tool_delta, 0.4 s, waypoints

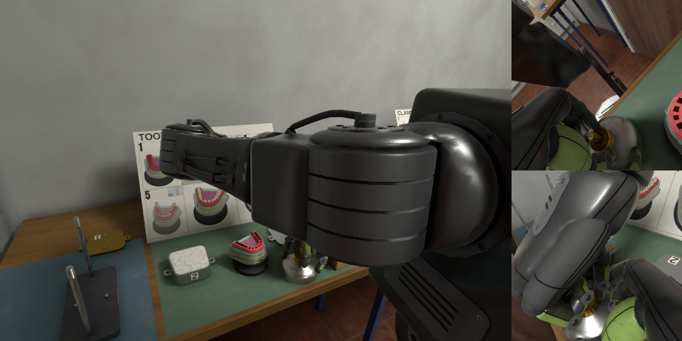R 127 457 502, -38 62 -69, -88 0 48, 47, tips 17 4 124, 16 89 125, 6 44 69, -10 41 62, -21 40 56. L 124 435 494, 0 100 -1, -17 1 98, 16, tips 19 -26 124, 14 -68 126, 7 -45 63, -10 -43 55, -22 -42 50. Base. Camera 482, 2 41 91, 100 -4 0

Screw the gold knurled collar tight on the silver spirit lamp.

R498499502500500500498t497501500i500498500m500500502r500500503l500500501 L501500501500500465514t498511500i500490500m500501505r500502504l500502504 B500500500
